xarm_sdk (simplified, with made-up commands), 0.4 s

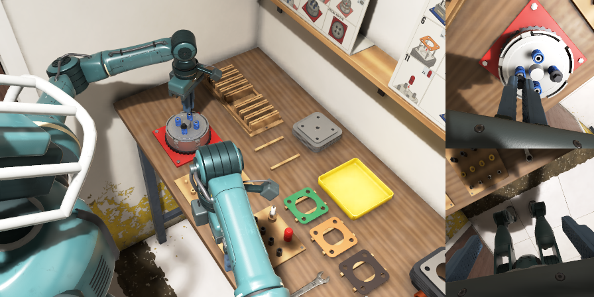R 349 -49 288, 0 0 -100, 0 -100 0, 110. L 430 482 111, 0 0 -100, -73 -68 0, 9. Base. Camera 214 -482 1047, 21 63 -75, 95 -32 0
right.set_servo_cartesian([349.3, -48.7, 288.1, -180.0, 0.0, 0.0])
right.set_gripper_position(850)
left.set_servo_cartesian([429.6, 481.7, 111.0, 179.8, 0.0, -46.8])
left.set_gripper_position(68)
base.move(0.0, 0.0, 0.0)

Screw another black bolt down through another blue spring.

right.set_servo_cartesian([349.2, -48.4, 288.3, -180.0, 0.0, 0.0])
left.set_servo_cartesian([429.6, 482.1, 107.4, 179.7, -0.1, -47.0])
left.set_gripper_position(0)
